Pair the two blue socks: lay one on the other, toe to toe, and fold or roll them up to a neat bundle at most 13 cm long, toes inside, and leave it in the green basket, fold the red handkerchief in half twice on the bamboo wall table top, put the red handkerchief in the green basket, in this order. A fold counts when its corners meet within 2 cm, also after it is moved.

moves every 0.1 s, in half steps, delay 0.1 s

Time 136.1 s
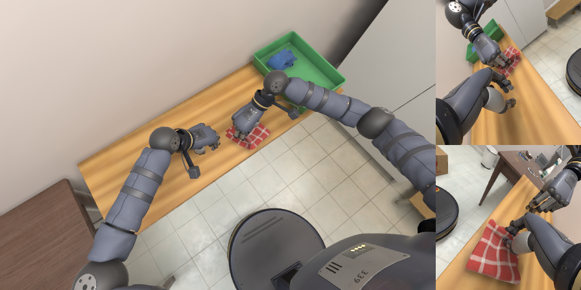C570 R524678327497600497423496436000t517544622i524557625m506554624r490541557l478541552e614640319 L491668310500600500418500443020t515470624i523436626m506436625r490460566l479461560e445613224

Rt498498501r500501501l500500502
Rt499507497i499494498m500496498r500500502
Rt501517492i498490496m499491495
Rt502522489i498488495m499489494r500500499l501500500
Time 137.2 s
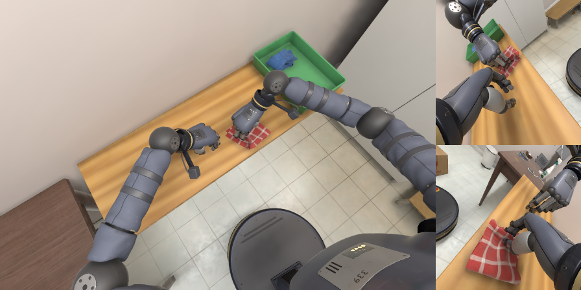C570 R523678327497600497423496436000t516543622i524555624m506553624r490543556l478541551e614640319 L491668310500600500418500443020t515470624i523436626m506436625r490460566l479461560e445613224

R509470507e509482511
R513462512
R516462513
R523462519
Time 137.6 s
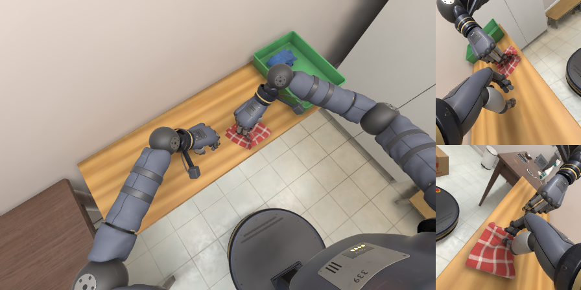C570 R526672329497600497423496436000t516543622i524555624m506553624r490543556l478542551e615637321 L491668310500600500418500443020t515470624i523436626m506436625r490460566l479461560e445613224

R531466524499502503500
R535468529497504503500
R539472532497504503500
R536474531
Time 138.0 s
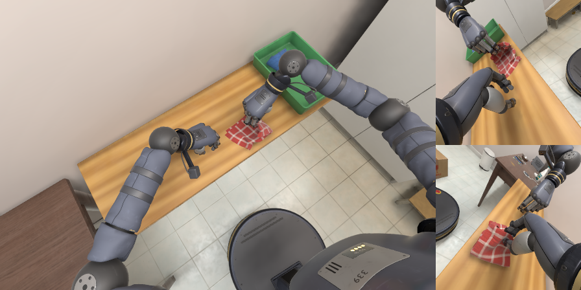C570 R532665334496600496422494438000t516543622i524555624m506553624r490543556l478542551e620634322 L491668310500600500418500443020t515470624i523436626m506436625r490460566l479461560e445613224

R529478525498502501500
R517486515
hold
hold
